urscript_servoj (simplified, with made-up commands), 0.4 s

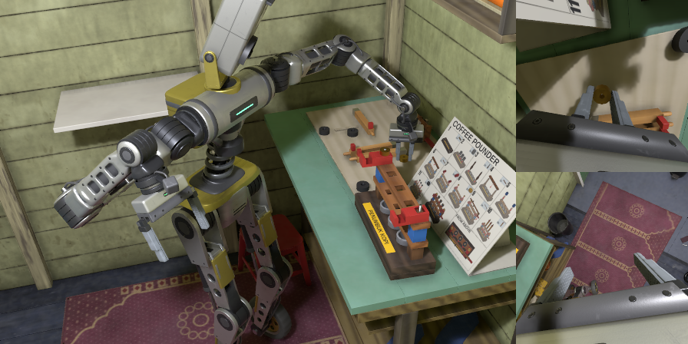R joints 153 99 -110 112 -89 109 -165, 336 -471 422, 42 0 -91, 0 -100 0, 110. L joints 82 82 -113 82 -87 60 -65, 358 535 73, 0 0 -100, -90 -43 0, 30. Torso joints 468. Base. Camera 1027 -1013 1162, -54 62 -57, 78 62 -7
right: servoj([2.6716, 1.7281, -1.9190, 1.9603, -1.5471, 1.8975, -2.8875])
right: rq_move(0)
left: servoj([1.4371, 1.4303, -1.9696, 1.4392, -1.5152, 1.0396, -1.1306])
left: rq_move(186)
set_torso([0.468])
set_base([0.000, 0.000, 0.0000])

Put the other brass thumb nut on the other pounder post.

left: servoj([1.5875, 1.4082, -1.8301, 1.6250, -1.5831, 1.3285, -0.6136])
left: rq_move(255)
